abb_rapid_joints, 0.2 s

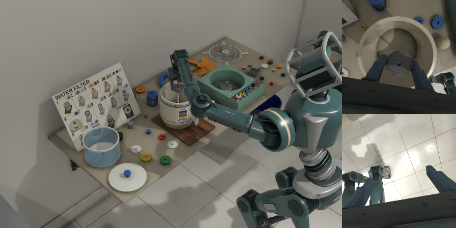R joints 111 87 -94 118 -80 105 -147, 339 -398 927, 0 0 -100, 0 -100 0, 110. L joints 98 36 -83 57 89 -93 -3, 624 287 944, 17 -7 -98, -43 -90 0, 53. Torso joints 269. Base. Camera -846 1352 2297, 63 -44 -64, -57 -82 0
T_ROB_R: MoveAbsJ [111.2,86.9,-93.7,118.2,-80.5,104.7,-147.5], vmax, fine, tool0;
T_ROB_R: g_MoveTo 110.0;
T_ROB_L: MoveAbsJ [97.7,35.5,-83.0,57.2,89.5,-92.5,-3.3], vmax, fine, tool0;
T_ROB_L: g_MoveTo 53.3;
Set_torso [268.6];
Set_base [0.0,0.0,0.0];

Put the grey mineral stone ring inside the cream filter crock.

T_ROB_L: MoveAbsJ [96.5,36.3,-83.0,58.3,89.1,-91.6,-3.0], vmax, fine, tool0;
T_ROB_L: g_MoveTo 48.4;
